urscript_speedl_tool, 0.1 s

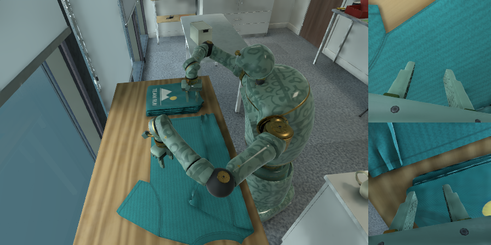R 16 716 975, 0 100 0, -100 0 1, 42. L -108 737 556, 0 100 -1, 62 1 78, 47. Base. Camera 1617, -3 68 74, 100 4 0

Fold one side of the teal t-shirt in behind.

speedl(in_tool([0.018, 0.043, -0.005, 0.01, 0.00, -0.05]), a=5) # right
rq_move(157) # right
speedl(in_tool([0.002, -0.038, 0.003, 0.01, -0.02, 0.27]), a=5) # left
rq_move(145) # left
set_base([0.000, 0.000, 0.00])
